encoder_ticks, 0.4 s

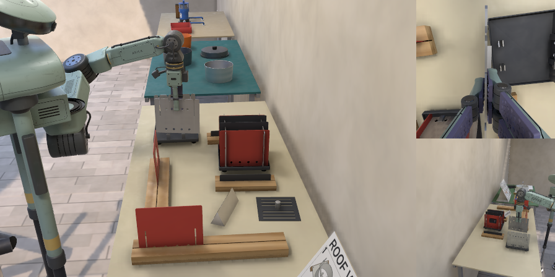R joints -71 105 71 102 -110 -104 -2, 666 135 174, -1 -1 -100, 57 82 -1, 2. Torso joints 616. Base. Camera -16 -1260 805, 45 77 -45, 86 -51 -2
1239,3245,2859,3214,796,860,2030,2,616,0,0,2048

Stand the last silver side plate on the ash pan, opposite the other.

1208,3271,2906,3177,799,896,2032,0,616,0,0,2048
